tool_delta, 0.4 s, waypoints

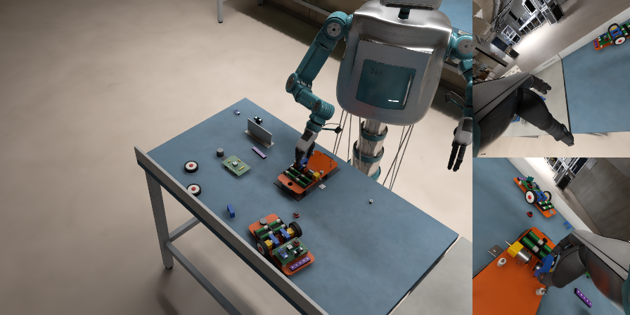R 266 1307 1341, 0 100 0, -74 0 -68, 24, tips 15 19 124, 16 73 126, 6 44 63. L 717 1062 1114, 0 100 0, 38 0 92, 96, tips 15 12 123, 21 -106 124, 4 -106 125. Base. Camera 1389, 0 69 72, 100 0 0

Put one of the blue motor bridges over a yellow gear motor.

R499500507500500501485t501521496i502478495m500500500 L500500500
